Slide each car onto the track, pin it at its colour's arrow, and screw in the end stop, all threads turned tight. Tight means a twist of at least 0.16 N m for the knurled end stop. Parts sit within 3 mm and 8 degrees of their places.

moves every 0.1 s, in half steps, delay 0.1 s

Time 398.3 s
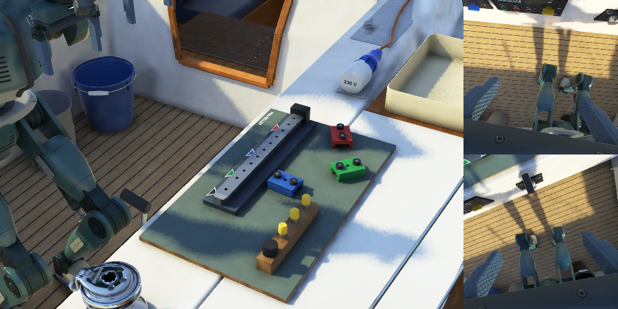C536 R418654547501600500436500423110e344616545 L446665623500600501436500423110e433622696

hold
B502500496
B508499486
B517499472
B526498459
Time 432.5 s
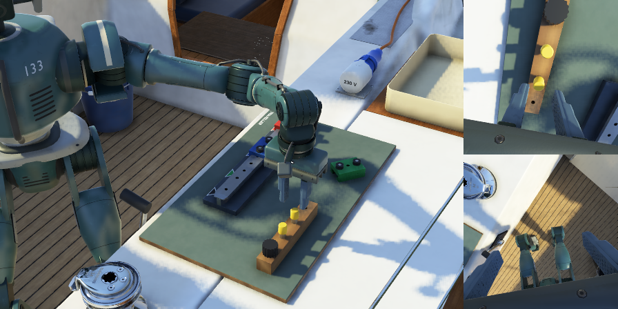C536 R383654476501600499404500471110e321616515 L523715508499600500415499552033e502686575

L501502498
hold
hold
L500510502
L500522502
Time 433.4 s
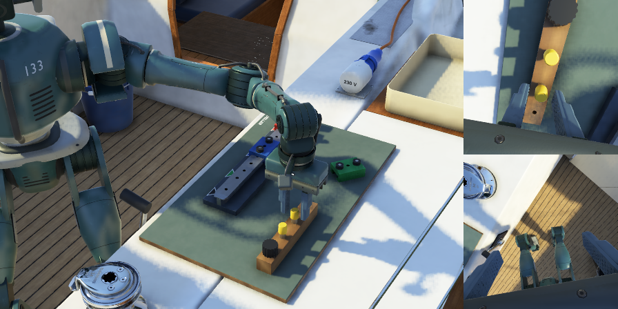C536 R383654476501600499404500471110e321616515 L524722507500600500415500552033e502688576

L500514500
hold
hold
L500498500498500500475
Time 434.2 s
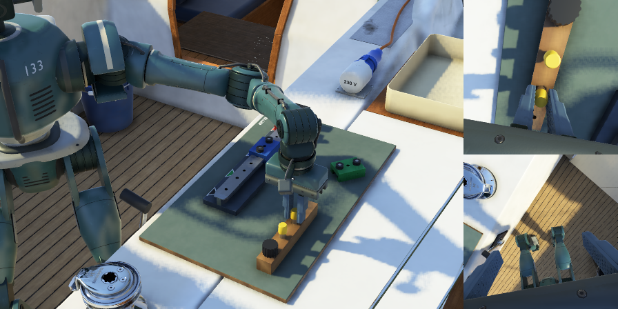C536 R383654476501600499404500471110e321616515 L524724507500600499415500552016e502689577

hold
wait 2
L500480500
L500456500
L500430500
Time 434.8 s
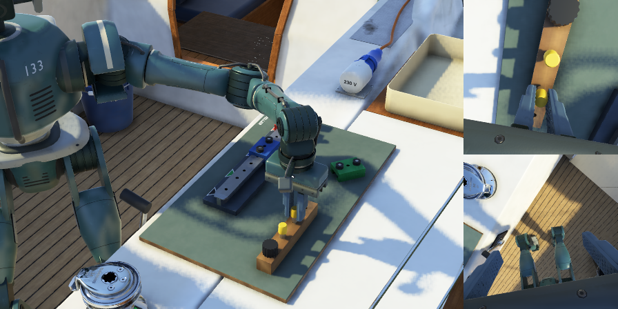C536 R383654476501600499404500471110e321616515 L524721507500600499415500552015e502689576

L498418509e501468494
L491432541e509470531
L483456576e515476574
L478482600
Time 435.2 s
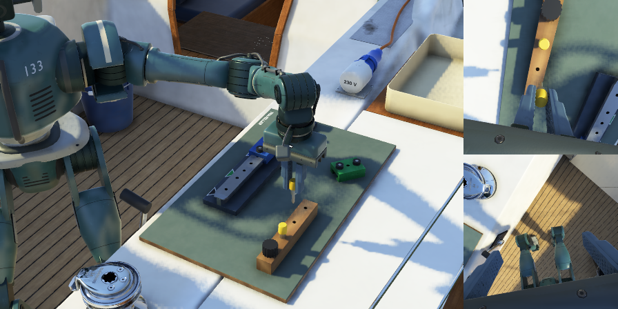C536 R383654476501600500404500471110e321616515 L522707513500600499415501552015e503683577

L474496611
L473504613
L475504613
L475504613
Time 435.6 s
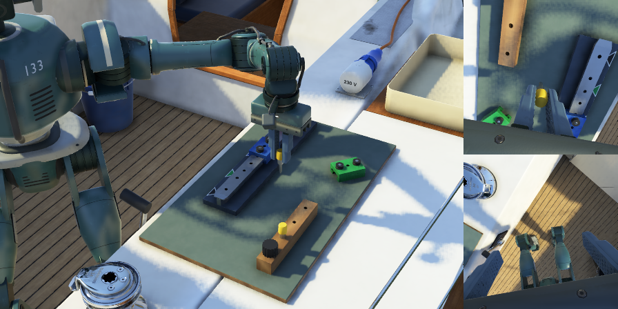C536 R383654476501600500404500471110e321616515 L517706536501600499415501552015e504680601

L473506613
L474508611e450462619
L478510600e447472599
L484516572
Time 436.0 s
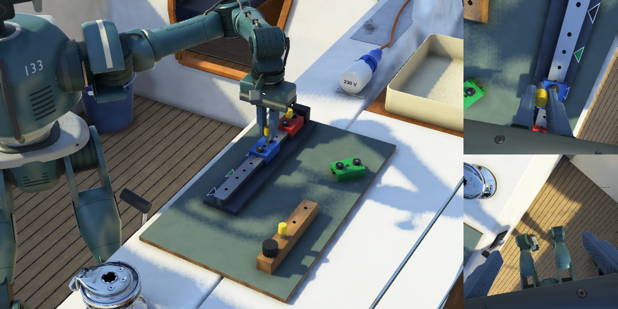C536 R383654476501600500404500471110e321616515 L512707559500600499415501552015e496671627

L490520543
L496514519
L499504506
hold
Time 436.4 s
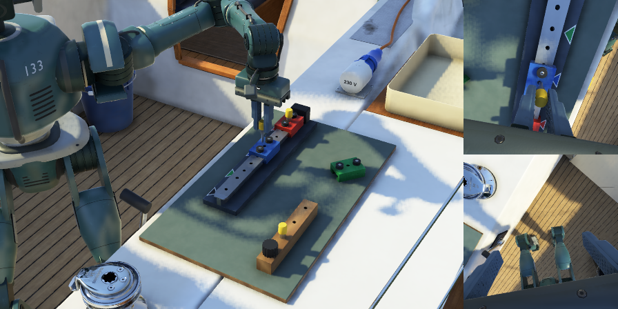C536 R383654476501600500404500471110e321616515 L510711567500600499415500552015e489668638

hold
L505506505
L508512508
L506516509
L503518503
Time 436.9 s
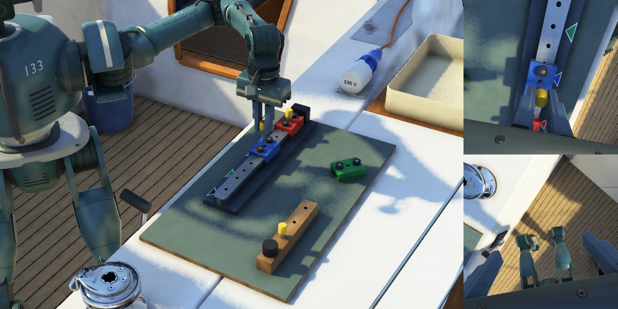C536 R383654476501600499404500471110e321616515 L510712568500600500415500552015e489668639

L500518500
L498518500
L498520500
L500522500
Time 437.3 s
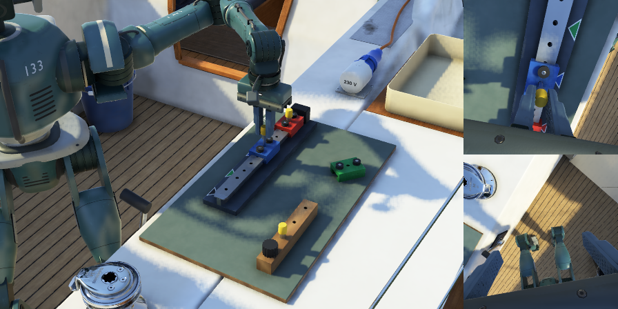C536 R383654476501600499404500471110e321616515 L511715568500600500415500552015e488668640

L500522500
L500520500
hold
hold
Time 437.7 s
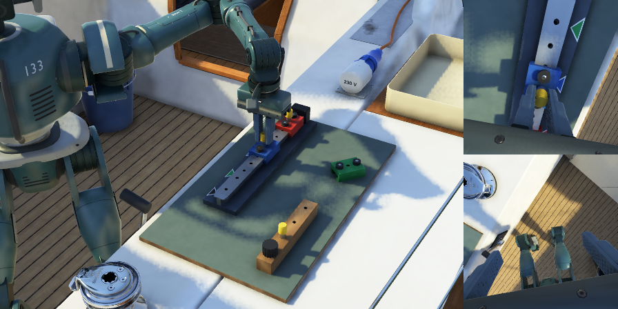C536 R383654476501600499404500471110e321616515 L511720568500600499415500552015e488668640

hold
L500500500500500500524
hold
hold
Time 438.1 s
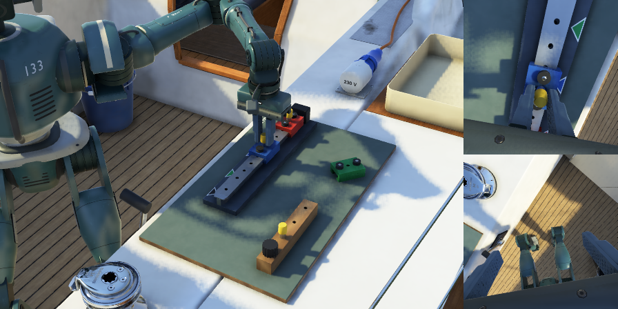C536 R383654476501600499404500471110e321616515 L511720568500600500415500552022e488668640

hold
hold
hold
L500492500
L500476500
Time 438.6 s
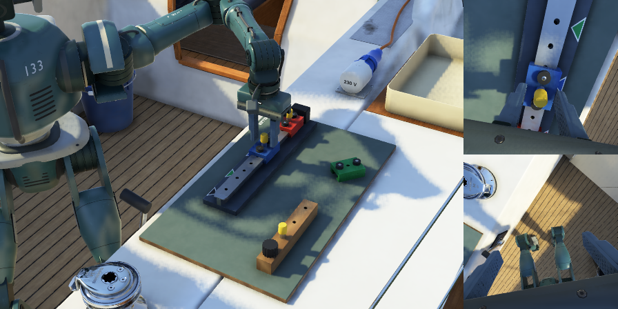C536 R383654476501600499404500471110e321616515 L511720568500600500415500552039e488668640

L516466496500506500525
L541466490500516500500
L566476485500528500500
L584488481500536500500
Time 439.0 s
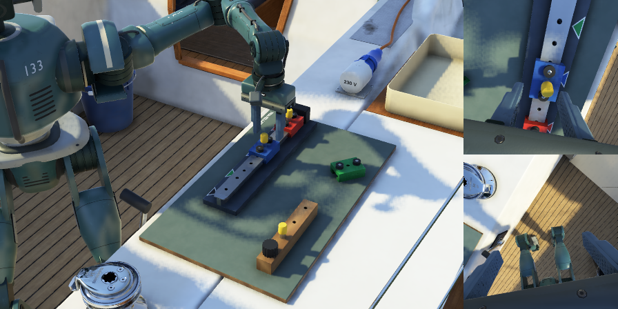C536 R383654476501600499404500471110e321616515 L514714568500600499418500557053e489668638

L594498478500540498500
L597504477501540498500
L597504477501540498500
L597504477500540500500
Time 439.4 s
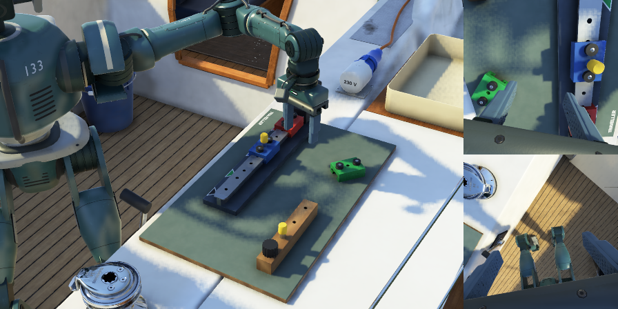C536 R383654476501600499404500471110e321616515 L533713563500600499436500577064e496671627

L594506478500540500500
L588510480501536498500
L568514484501528498500
L543516490500518498500
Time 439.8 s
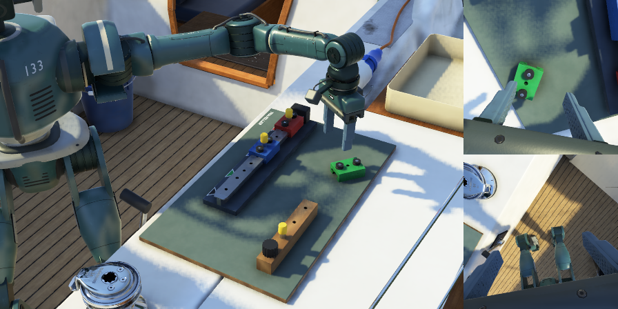C536 R383654476501600499404500471110e321616515 L553714559499600499460500592064e502677611

L523514495500510498500
hold
hold
hold
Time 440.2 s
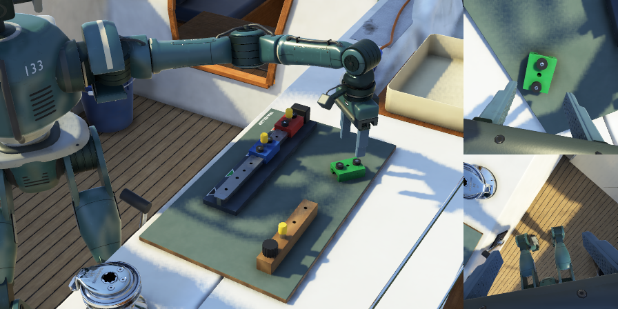C536 R383654476501600499404500471110e321616515 L559717557499600499469501595064e504680605

hold
L498514499
L495530495
L492546492
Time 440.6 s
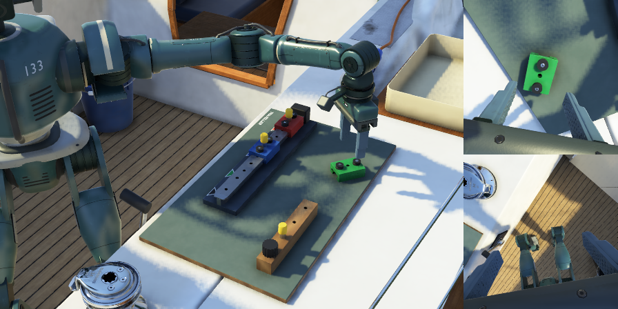C536 R383654476501600499404500471110e321616515 L559718557500600499469501595064e504680605

L491554490
L494552493
L498544499
L500534500500500498500
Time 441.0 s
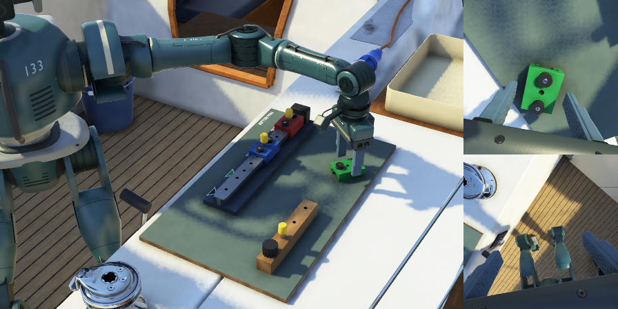C536 R383654476501600499404500471110e321616515 L557729555500600499469501595064e503680607

L500526500
L500514500
hold
hold
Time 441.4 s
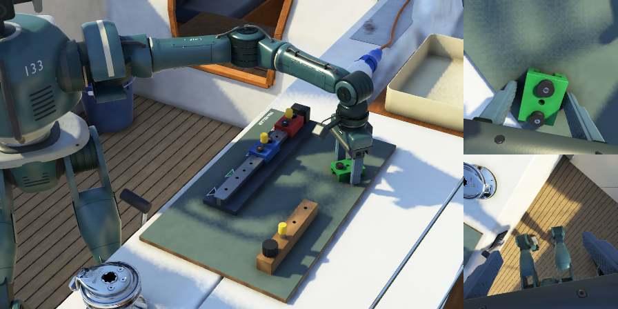C536 R383654476501600499404500471110e321616515 L557734555501600499469501595064e503680608

L500500500500500500471
hold
hold
hold
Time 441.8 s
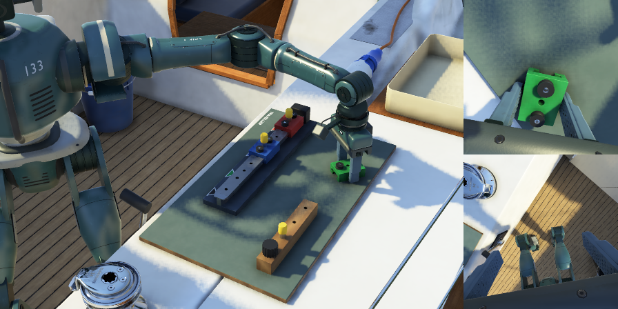C536 R383654476501600499404500471110e321616515 L557734555501600499469501595046e503680608

hold
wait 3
L496484499
L486468495500498500500
L461468480500490500500
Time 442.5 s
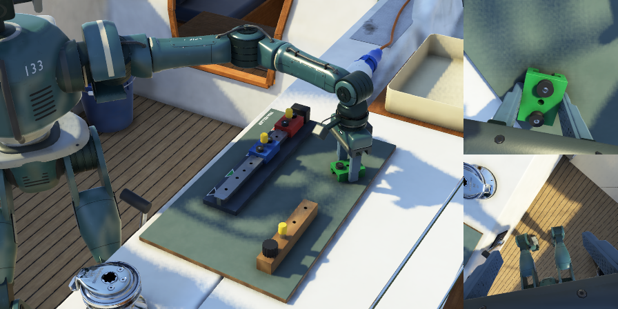C536 R383654476501600499404500471110e321616515 L557733555500600499469501595046e503680608

L433480466500482500500
L414488458500478502500
L408488456499476502500
L405490454498474500500
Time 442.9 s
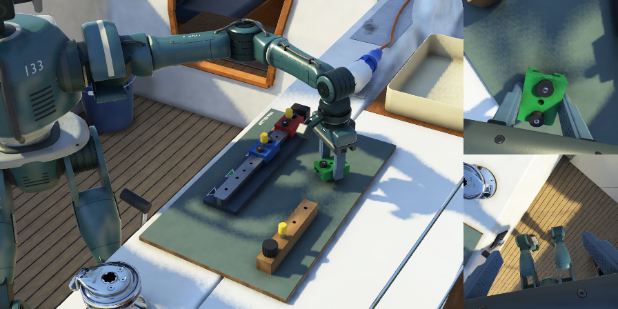C536 R383654476500600499404500471110e321616515 L545728549501600500458501591046e502678611

L405490454500474500500
L405488454500476502500
L405488452499476502500
L405488454499474502500
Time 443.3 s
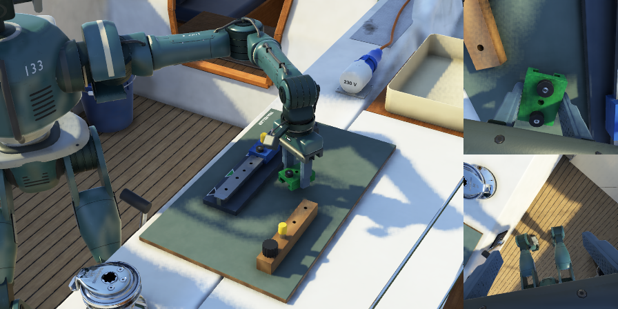C536 R383654476500600499404500471110e321616515 L525726540501600500443501582046e502678611

L405488454498474500500
L405488454500476500500e508516457
L405490454500476502500e509516449
L405490454500474502500e506518445
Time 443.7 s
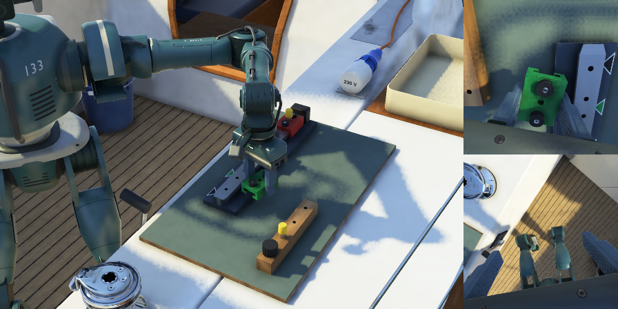C536 R383654476500600499404500471110e321616515 L504723530501600499429501570046e504681604

L408490456500474500500e504518437
L414498458498478500500
L430508465499482502500
L459522481500488502500
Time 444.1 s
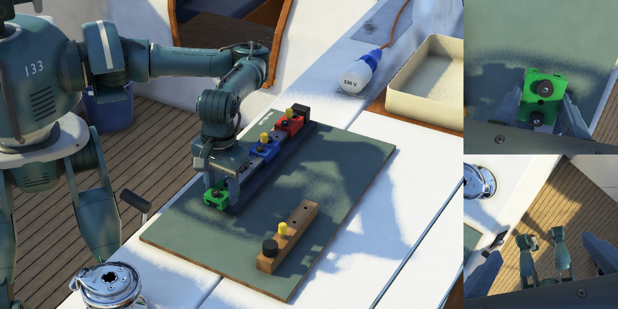C536 R383654476500600500404500471110e321616515 L485722521501600499418501557046e504685592

L486530495
L498520500
L500506500
L500500500
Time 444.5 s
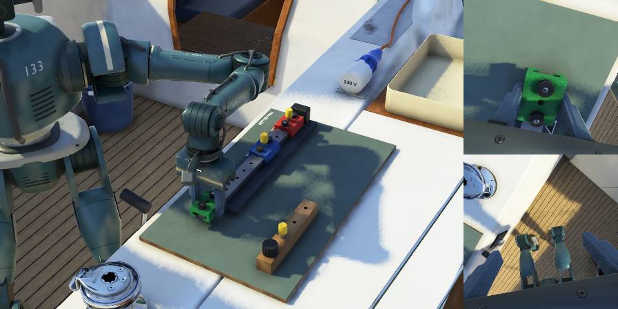C536 R383654476501600499404500471110e321616515 L480727519500600500415500552046e504687588

hold
L502500501
L503504505
L506506509
L509504514
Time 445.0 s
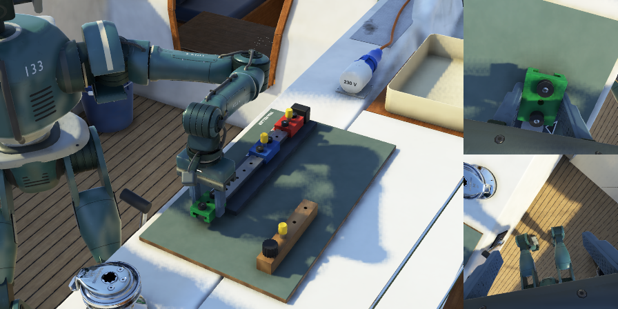C536 R383654476501600499404500471110e321616515 L480727519500600500415500552046e504687589

L512500518
L513500522
L517500527
L524500540
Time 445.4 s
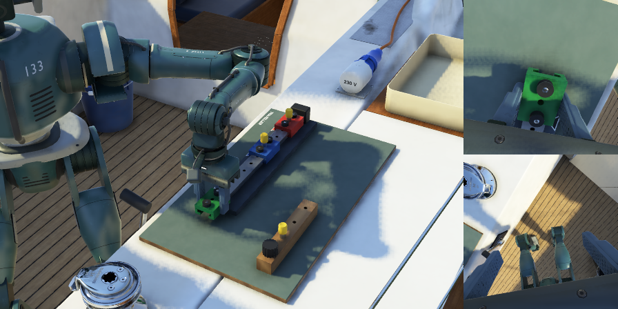C536 R383654476501600499404500471110e321616515 L483728523500600500415500552046e504686594

L533498554
L542498566
L545498570
L545500572
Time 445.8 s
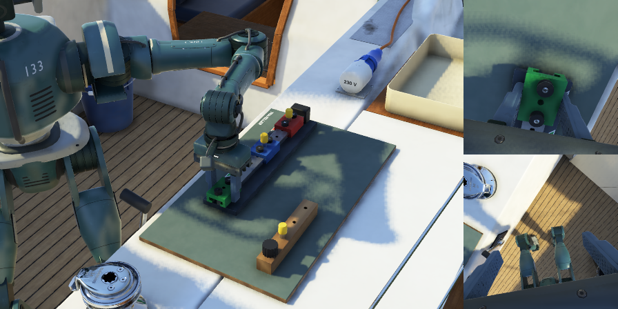C536 R383654476501600500404500471110e321616515 L489728533500600499415500552046e503680607

L543498568
L533498554
L523498536
L510498518
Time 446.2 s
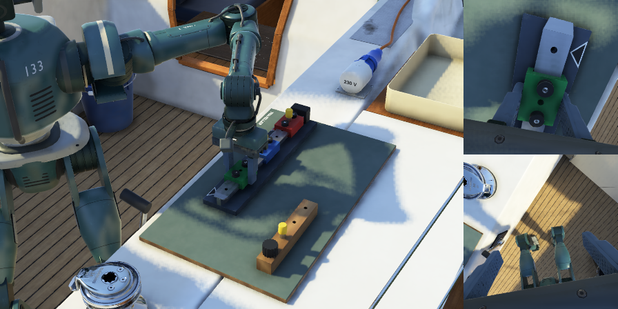C536 R383654476501600499404500471110e321616515 L498728547500600499415500552046e499673622

L504498507
hold
hold
L500500500500502500514
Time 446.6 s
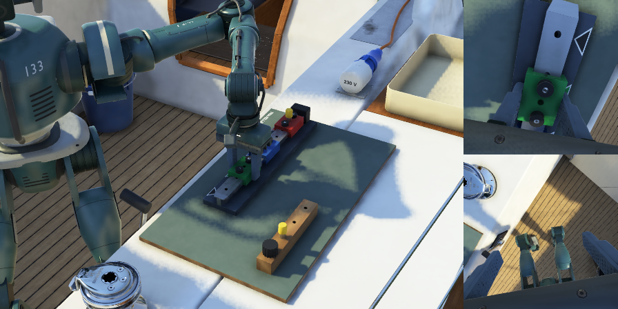C536 R383654476501600499404500471110e321616515 L499728549500600500415500552046e497671625

hold
hold
hold
L500498500
L500482500
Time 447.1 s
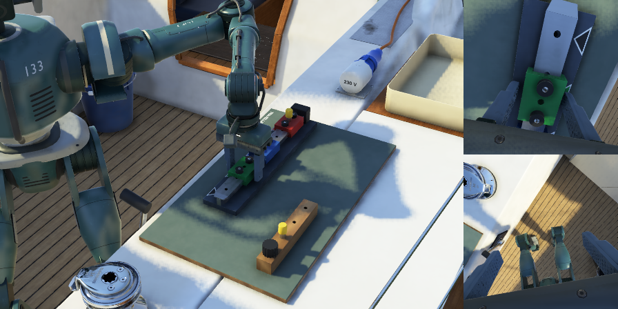C536 R383654476501600499404500471110e321616515 L499728549500600500415500553060e497671625

L500464498
L502446489
L507438478500498500473
L516450453
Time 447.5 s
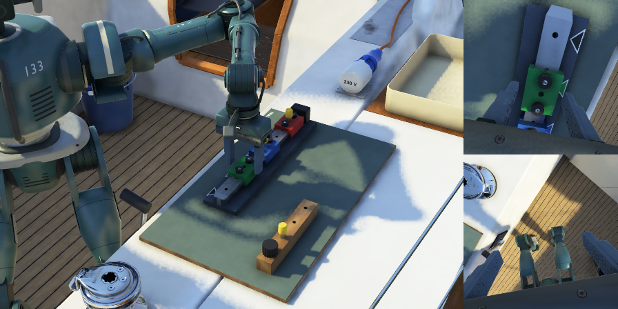C536 R383654476501600499404500471110e321616515 L499721549500600499415500553060e498672624

L524468427
L530488409
L531496404
L531500404e510532393
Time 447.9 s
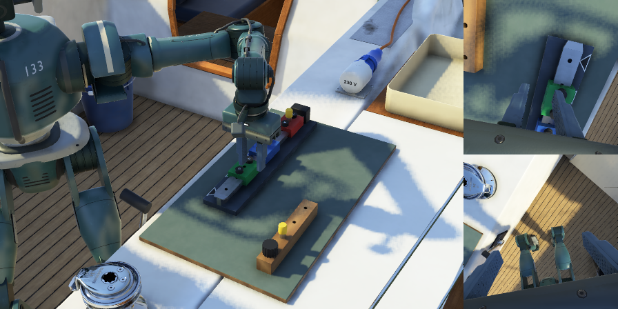C536 R383654476501600499404500471110e321616515 L504713535500600500415500552033e503679607

L533500404
L533500404
L533504404
L531506411e485494407
